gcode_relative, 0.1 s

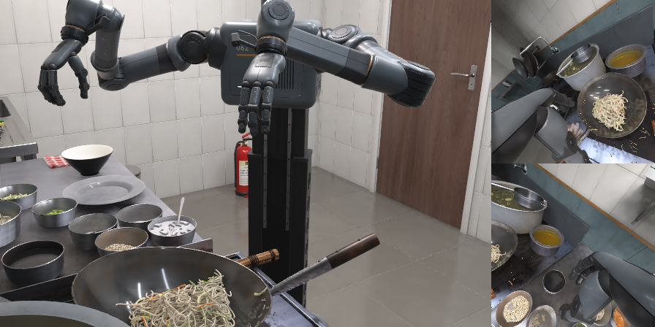R 479 -404 411, -3 18 -98, 87 -48 -12, 46, tips 17 15 124, 26 77 125, 6 77 125, -15 78 121. L 562 78 398, 1 0 -100, -100 0 -1, 96, tips 17 13 122, 29 -106 123, 6 -107 125, -18 -107 121. Camera 1516 314 636, -91 -25 -32, -26 97 -1

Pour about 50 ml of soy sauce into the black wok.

T1 G91 G1 X8.7 Y-7.8 Z-9.0 A2.4 B-0.3 C-6.7 S39.3
T1 M100 (thumb) 0.0 -3.7 0.0
T1 M100 (index) -0.4 -2.8 0.0
T1 M100 (middle) 0.0 -3.0 0.0
T1 M100 (ring) 0.4 -3.2 0.1
T2 G91 G1 X-8.5 Y16.9 Z-0.3
